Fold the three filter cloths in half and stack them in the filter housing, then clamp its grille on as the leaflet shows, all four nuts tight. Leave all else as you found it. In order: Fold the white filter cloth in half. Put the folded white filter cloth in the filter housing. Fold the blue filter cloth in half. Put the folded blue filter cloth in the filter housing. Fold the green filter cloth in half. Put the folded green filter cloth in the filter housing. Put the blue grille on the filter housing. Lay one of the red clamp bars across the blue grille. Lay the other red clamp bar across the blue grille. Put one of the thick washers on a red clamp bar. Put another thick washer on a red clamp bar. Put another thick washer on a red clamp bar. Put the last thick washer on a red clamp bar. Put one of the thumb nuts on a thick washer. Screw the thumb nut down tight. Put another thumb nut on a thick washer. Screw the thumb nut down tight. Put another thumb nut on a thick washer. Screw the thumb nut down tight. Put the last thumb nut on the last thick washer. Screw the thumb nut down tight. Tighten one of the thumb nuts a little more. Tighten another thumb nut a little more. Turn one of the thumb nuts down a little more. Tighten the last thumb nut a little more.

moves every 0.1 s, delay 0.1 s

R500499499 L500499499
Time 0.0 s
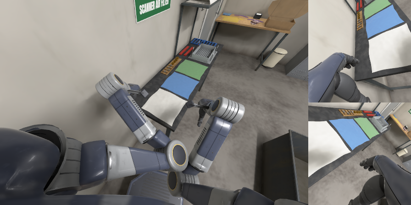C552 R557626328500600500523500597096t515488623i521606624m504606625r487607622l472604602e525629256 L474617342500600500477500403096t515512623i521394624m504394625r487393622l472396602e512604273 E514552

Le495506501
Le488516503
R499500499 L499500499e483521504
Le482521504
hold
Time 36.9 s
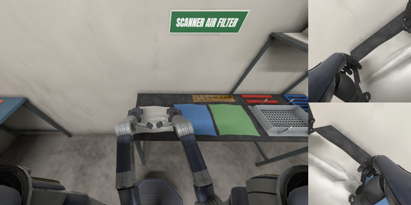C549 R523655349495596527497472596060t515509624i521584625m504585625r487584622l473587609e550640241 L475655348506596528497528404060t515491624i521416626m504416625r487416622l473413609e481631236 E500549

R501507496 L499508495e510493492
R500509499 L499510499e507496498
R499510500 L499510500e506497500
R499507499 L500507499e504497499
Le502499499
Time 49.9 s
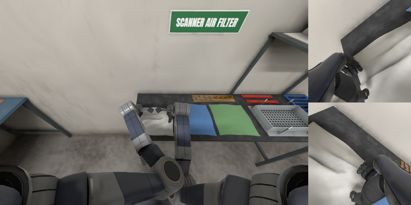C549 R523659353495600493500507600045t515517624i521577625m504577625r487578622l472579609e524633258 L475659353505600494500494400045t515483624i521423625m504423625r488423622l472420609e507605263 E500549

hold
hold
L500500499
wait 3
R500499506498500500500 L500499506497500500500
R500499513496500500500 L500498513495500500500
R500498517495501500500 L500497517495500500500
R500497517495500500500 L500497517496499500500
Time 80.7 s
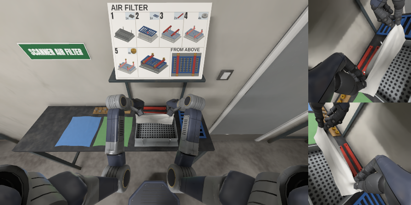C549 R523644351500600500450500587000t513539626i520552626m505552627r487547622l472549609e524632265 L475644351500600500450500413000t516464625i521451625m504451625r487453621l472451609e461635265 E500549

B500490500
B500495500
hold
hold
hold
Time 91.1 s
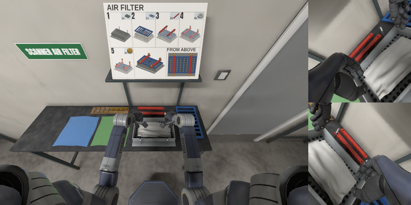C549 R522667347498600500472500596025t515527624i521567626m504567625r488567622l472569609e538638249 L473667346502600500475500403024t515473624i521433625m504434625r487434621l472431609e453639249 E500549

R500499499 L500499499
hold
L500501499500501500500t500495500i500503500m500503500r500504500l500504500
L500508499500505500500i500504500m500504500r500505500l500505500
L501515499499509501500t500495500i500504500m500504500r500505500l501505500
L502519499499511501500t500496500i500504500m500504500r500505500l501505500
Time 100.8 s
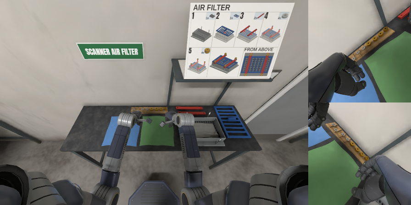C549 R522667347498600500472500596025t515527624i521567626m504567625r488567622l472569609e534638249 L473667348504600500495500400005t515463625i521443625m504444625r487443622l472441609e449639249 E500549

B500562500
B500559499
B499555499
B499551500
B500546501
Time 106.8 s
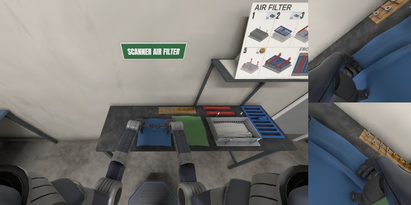C549 R523698351495600492498508600044t515517624i521577625m504575625r488577622l472579609e535638251 L475698351506600492501492400044t515483625i521423625m504425625r487423622l472421609e454639253 E500549

hold
Rm500498500 Lm501502500
Lm501501501
Rm500499500
R500502497500500500500 L500501497500500501500m500500501
R500502496502500500500 L500502496502500501500
R500502496504500500500m501500500 L501502496504500501500m500499500
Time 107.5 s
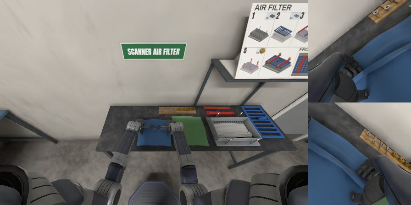C549 R523698350495600493499507600044t515517624i521577625m504575625r488577622l472579609e536638250 L475698351505600493502493400044t515483625i521423625m504425625r487423622l472421609e454639252 E500549

R500502496504500500500 L501502496504500501500
R500502496504500499500 L500501496504500501500m500499500
R500501496504500499500 L500501497505500501500
R499501497503500500500m499500500
L500500498502500500500
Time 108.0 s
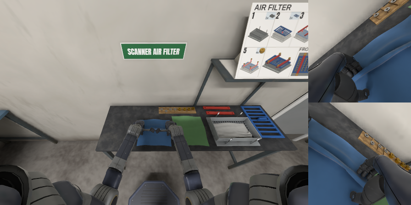C549 R523698349496600501499499600044t515517624i521577625m505576625r488577622l472579609e541639246 L475698350503600502502502400045t515483625i521423625m504424625r487423622l472421609e452640248 E500549

hold
Lm500499500
hold
Rt501499500m500501500 Lt500501500
L500500499500500500500
R500500499
L500499500
Lt501502500
Rt502498500
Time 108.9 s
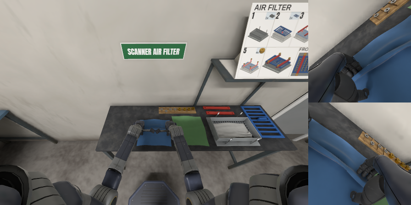C549 R523698349496600502498498600044t514517624i521577625m504577625r488577622l472579609e541639246 L475698350503600502502502400045t515483624i521423625m504423625r487423622l472421609e451640247 E500549

L500499499t500501500
Rt502498501
Rt501499501 Lt500499500
Rt500504500i500495500m500496500r500494500l500494500 Lt500495500i500504500m500505500r500505500l500504500
Rt500505500
Rt500505500i500495500m500495500r500494500l500494500 Lt500495500i500504500m500505500r500505500l500504500
Rt500505500i500495500m500495500r500494500l500495500 Lt500496500i500504500m500505500r500505500l500504500
Rt500506500i500495500m500496500r500494500l500495500 Lt500496500i500504500m500505500r500505500l500505500
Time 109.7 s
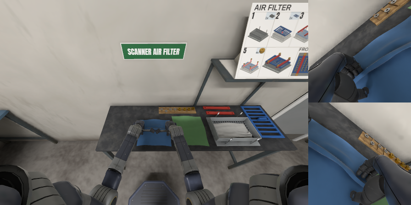C549 R523698349496600502498498600038t515518625i521572625m504572625r488570622l472572609e542639246 L475698350503600503502503400036t515479624i521428625m504428625r487428622l472425609e451640247 E500549

Rt500507499i500494500m500496500r500494500l500495500 Lt500496500i500504500m500505500r500505500l500505500
R501500500t500503499i500494500m500496500r500494500l500495500 Lt500496500i500504500m500505500r500505500l500505500
Ri500494500m500496500r500494500l500495500 Lt500495500i500504500m500505500r500505500l500505500
Ri500494500m500495500r500494500l501495500 Lt500495500i500504500m500505500r500505500l500505500
Ri500494500m500495500r500494499l501495500 L500500499t500495500i500504500m500505500r500505500l500505500
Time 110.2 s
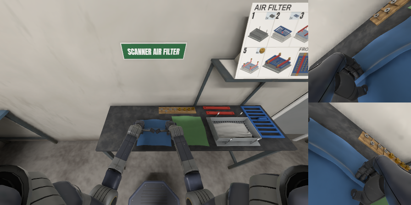C549 R523698349496600502499498600028t515521624i521563626m504566625r488560622l472564609e542639246 L475698350503600502502502400022t515472625i521434625m504436625r487436622l472433609e451640247 E500549

Ri500494499m500495500r500494499l500495500 L500501498t499495500i500504500m500505500r500505500l500506500
Ri500493499m500495500r500494500l500495500 L500501499t499495500i500504500m500505500r500505500l500506500
Rm500495500l500495500 L500502499t500494500i500504501m500506500r500506500l500506500
R500501499i500496500m500495500r500495500l500495500 Lt500493499i500504500m500506499r500506500l500506500
Ri500496500m500495500r500494500l500495500 Lt500494499i500505500m500507499r500506500l501506500
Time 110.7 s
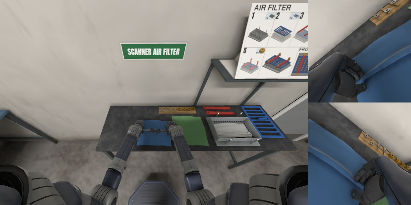C549 R523698349496600502498498600019t515522624i521554625m504558625r488552622l472556609e542639246 L475698350503600503501503400011t515468625i521440626m504442626r487445622l472442609e451640248 E500549

Ri500496500m500495500l500495500 L499501498t500499499i500506499m500507499r500506500l501506500
Ri500495500m500495500l500495500 Li500505500m500501500r500506500l500506500
R500500498i500496499m500494499 Li500505500
Ri500497499m500494499 L500501498i500505500
Rm500494500 Li500506499m500499500
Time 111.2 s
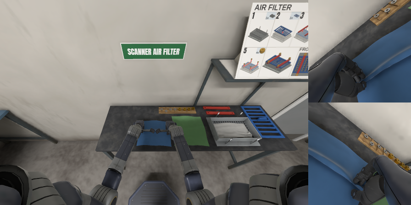C549 R523698349496600502498498600013t515522624i521548625m504552626r488547622l472549609e542639245 L475698350503600503501503400004t515465624i521446626m504446626r487453622l472450610e451640247 E500549

Rt501510499i500499499m500499499 Lt500497500i500503499m500502500
Rt500507501i500502501m500498500 Lt501490498i499506498m500504499
Rt500508500 Lt501484495i499508497m500505498
R500500498t500507501 Lt502482494i499509496m500506497
Rt500508500 Li499510496m500505498
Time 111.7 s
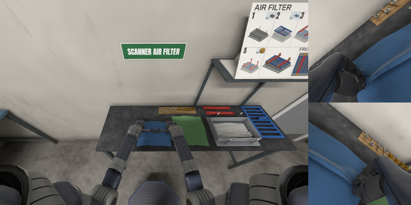C549 R523698349496600502498498600002t515528624i521545624m504547625r488547622l472549609e541639246 L475698350503600503502503400000t515463624i521449626m504448625r487453622l472451610e451640247 E500549

Rt500508500
Rt500509499
R500502499t501508498i500498499m501497499
Rt501514496i500494498m501495498
Rt502520493i499492496m501494497
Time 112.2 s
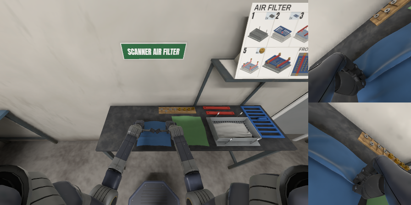C549 R523698349496600502499498600000t515533625i521547624m504548626r488547622l472549609e541639246 L475698350503600503502503400000t515461624i521448626m504449625r487453622l472451610e451640247 E500549

R500501498t502521493i499492497
R500501498
L500500498
hold
hold
hold
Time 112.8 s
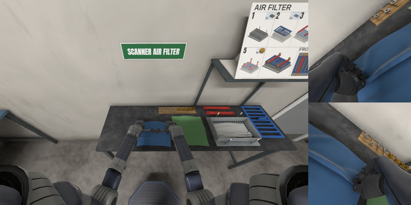C549 R523698349496600502499498600000t515534625i522547625m504548626r488547622l472549609e542639246 L475698350503600503502503400000t516461624i521448626m504449625r487453622l472451610e451640247 E500549

R500498499 L499498499
R500495499 L499495498
R500493499 L500493498
R499492499 L501492499
R499492500 L500492499
R500493500 L500492499
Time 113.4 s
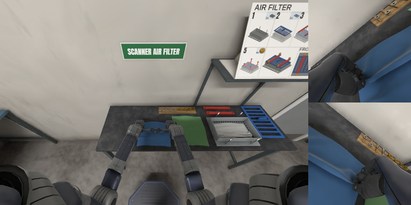C549 R523695349496600502499498600000t515535625i522548625m504547626r488547622l472549609e542639245 L475695349503600503502503400000t516460624i521448626m504450625r487453622l472451610e451640247 E500549

R500493500 L500493499
R500492499 L500493499
R500492499 L500492498
R500493499 L500493498
L500496499
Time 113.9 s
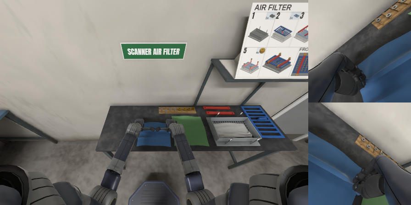C549 R523692349496600502499498600000t515536625i522548625m504547625r488547622l472549609e542639245 L475692349503600503502503400000t516460624i521448626m504450625r487453622l472451610e451640246 E500549

L500498499
hold
hold
hold
hold
R500492499500499500500 L500493499500502500500
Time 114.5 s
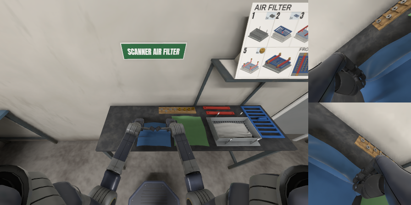C549 R523691349496600502499498600000t515536625i522548625m504547625r488547622l472549609e542639245 L475691349503600503502502400000t515460624i521448626m504450625r487453622l472451610e451640246 E500549

R500485499500498500500 L500486499500503500500
R500483499500497499500 L500482499499503501500
R500483499500497499500 L501483499499503501500
R500482499500497500500 L501483499500503500500
R500483499499497500500 L500483499500503500500
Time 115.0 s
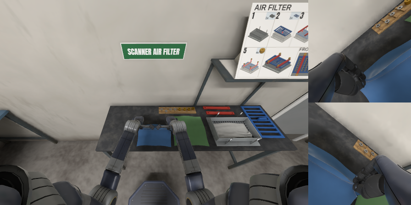C549 R523682349497600502494498600000t515536625i522548625m504547625r488547622l472549609e541639246 L475682349503600502496502400000t515460624i521448626m504450625r487453622l472451610e451640247 E500549

R500483499499497499500 L500483499499503500500
R500483499500497499500 L500483499499503500500
R500483499500497500500 L500483499499503500500
R500483499499497500500 L500483499500503501500
R500483499499497499500 L500483499500503501500
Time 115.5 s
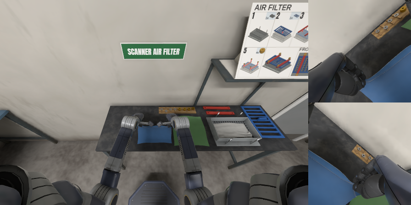C549 R523673349498600500488500599000t515536625i522548625m504547625r488547622l472549609e539639248 L475673349502600500490501400000t515460624i521448626m504450625r487453622l472451610e452639249 E500549

R500483499500496499500 L501482499499504500500
R500481499500494500500 L501481499499506500500
R500480499500492500500 L500480499500508500500
R500479500500491500500 L500480499500509500500
R500480499500491500500 L500480499500509501500
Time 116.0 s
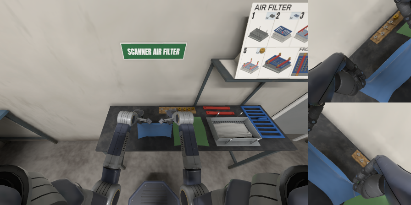C549 R523663349498600500476500597000t515536625i522548625m504547625r488547622l472549609e536638252 L476663349502600499478500402000t515460624i521448626m504450625r487453622l472451610e453639252 E500549

R500480499500491500500e488496511 L500479499501509501500
R500479499500491499500i498490496 L500480499500509500500
R499479499500491499500 L500479499500509500500
R500480499500491500500 L500480499500509500500
R501480499500491500500 L500480499500509500500
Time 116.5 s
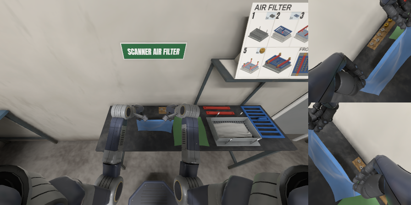C549 R523653349499600500461500592000t515536625i522548625m504547625r488547622l472549609e531636257 L476653349501600500463500407000t515460624i521448626m504450625r487453622l472451610e455638257 E500549

R500479499501491500500 L500479499500509501500
R500479499501491500500 L500479499500510501500
R501481499500491500500 L500481499500509500500
R500488499 L500488499500505500500
hold
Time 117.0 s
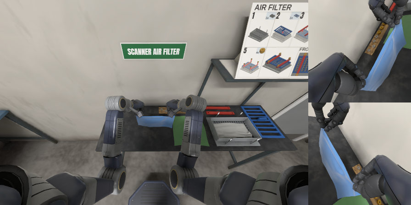C549 R523643349499600500446499584000t515536625i522548625m504547625r488547622l472549609e527632265 L476643349500600500448500415000t516460624i521448626m504450625r487453622l472451610e457636265 E500549

hold
R501500498
hold
hold
hold
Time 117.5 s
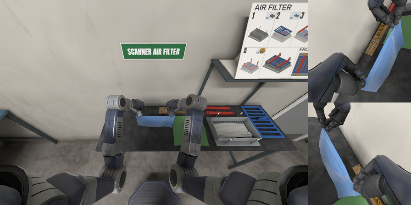C549 R523643349499600500447499585000t515536625i522548625m504547625r488547622l472549609e527633266 L476643349500600500448500415000t516460624i521448626m504450625r487453622l472451610e457636265 E500549

hold
hold
hold
hold
R500505490500503500500 L499505490500497500500
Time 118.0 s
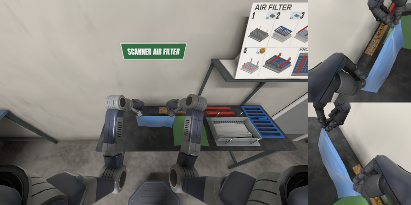C549 R523643349499600500447500585000t515536625i522548625m504547625r488547622l472549609e527633265 L476643349500600500448500415000t516460624i521448626m504450625r487453622l472451610e457636265 E500549

R500512481500506500500 L499511482500493499500
R501514477500508500500 L500514477500491499500
R501513477500508500500 L500513477500491499500
R500514478499508501500 L500514478500492499500
R500515480499508501500 L500514480500492500500
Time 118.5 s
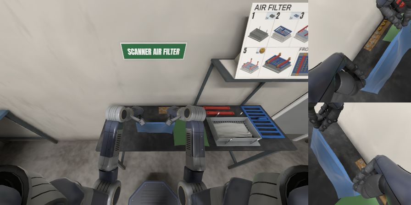C549 R523650339499600500459500591000t515536625i522548625m504547625r488547622l472549609e538638251 L476650338502600500461501408000t516460624i521448626m504450625r487453622l472451610e452639251 E500549

R501514480500508501500 L500514480499492500500
R501513479500508501500 L500514479499492499500
R500513478500508501500 L500514479500492499500
R500514478499508500500 L500514478500492499500
R500514478499508500500 L500514478500491499500
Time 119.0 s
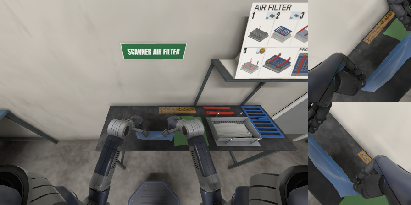C549 R524658328498600499473500596000t515536625i522548625m504547625r488547622l472549609e557639238 L476658327503600499476500403000t516460624i521448626m504450625r487453622l472451610e444639236 E500549

R500514481500508501500e537493487 L500513481500491500500
R500512490500508501500 L499511491500492500500
R500509500500508500500 L500509500500493500500
R500508505500507500500 L500509505500494500500
R499508506500506500500 L500509506500494500500
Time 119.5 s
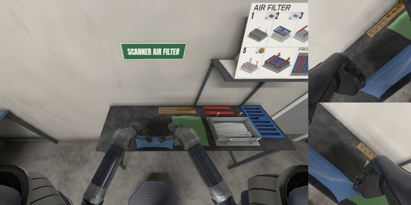C549 R524664325497600500488500599000t515536625i522548625m504547625r488547622l472549609e566638235 L476664324503600500491500400000t516460624i521448626m504450625r487454622l472451610e439638231 E500549

R500508508500504500500 L500507508500496500500
R500506510 L500506510
R500505511 L499505511
R500505512 L500505511
R500505512 L500506512
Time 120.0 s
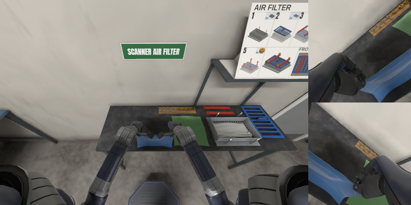C549 R524668330497600499491500600000t515536625i522548625m504547625r488547622l472549609e560639237 L476668330503600500494500400000t516460624i521448626m504450625r487454622l472451610e442639235 E500549

R500506512 L499506512
R500506512 L499505512
R500505512 L500505512
R500505512 L500506511
R500505511 L500505511
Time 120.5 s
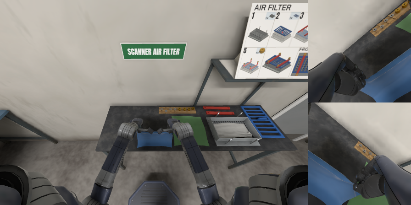C549 R523671338497600499491500600000t515536625i522548625m504547625r488547622l472549609e552640240 L476671337503600500494500400000t516460624i521448626m504450625r487454622l472451610e446640240 E500549

R500505511 L500505512
R500505512 L500505512
R500506512 L500506512
R500506512 L500506512
R500505512 L500505512
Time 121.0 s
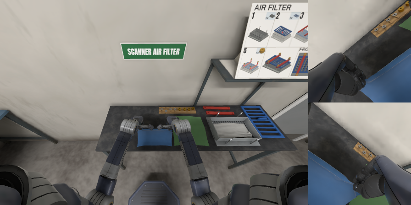C549 R523675344497600499491500600000t515536625i522548625m504547625r488547622l472549609e545639244 L476675344503600500494500400000t516460624i521448626m504450625r487454622l472451610e449640245 E500549

R500505511 L500505510
R500505506 L500505506
R500505502 L500505502
R500505500 L500505500
R500504500 L500505499
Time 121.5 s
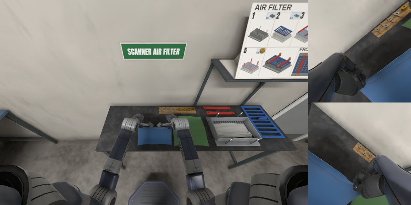C549 R523678348497600499491500600000t515536625i522548625m504547625r488547622l472549609e542639246 L476678347504600500494500400000t516460624i521448626m504450625r487454622l472451610e450640247 E500549

R500503499
hold
hold
R500499499
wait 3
R500496499 L500497500
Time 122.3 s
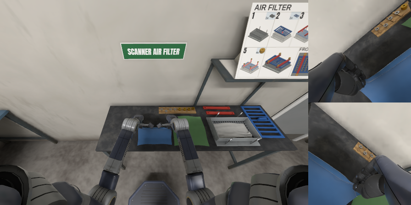C549 R523679348497600500491500600000t515536625i522548625m504547625r488547622l472549609e542639246 L476679347503600500494500400000t516460624i521448626m504450625r487454622l472451610e450640247 E500549

R500493500 L500494501
R500493500 L500492501
R500493500 L500492500
R500492500500501500500 L500493500
R500493500 L500493500
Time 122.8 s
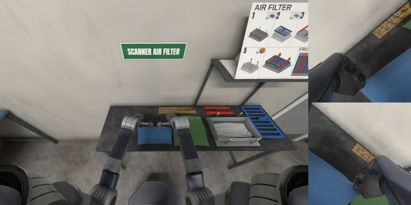C549 R523675349497600500492500600000t515536625i522548625m504547625r488547622l472549609e541639247 L475675348503600500494500400000t516460624i521448626m504450625r487454622l472451610e451640248 E500549

R500497497 L500496497500499500500
R500501495 L500501494
R500503493 L501503493
R500503493 L500503493
R500502493 L500503493
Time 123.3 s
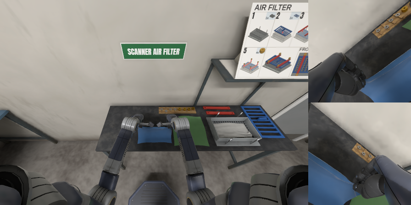C549 R523675347497600499492500600000t515536625i522548625m504547625r488547622l472549609e543639246 L476675346503600500495500400000t516460624i521448626m504450625r487454622l472451610e450640246 E500549

R500503493 L500504493
R500505492 L500505493
R500508491 L500507491
R500509491 L500508490
R500509490 L500508491
